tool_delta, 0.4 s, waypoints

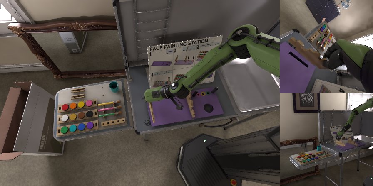R 38 783 319, -10 93 35, -98 -4 -19, 4, tips 15 38 124, 24 57 125, 6 57 124, -10 43 56. Base. Camera 1691, -2 91 41, 100 2 0

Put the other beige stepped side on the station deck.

R509489520501502500496t502520492i498489496m499492496r500500500 B500500500
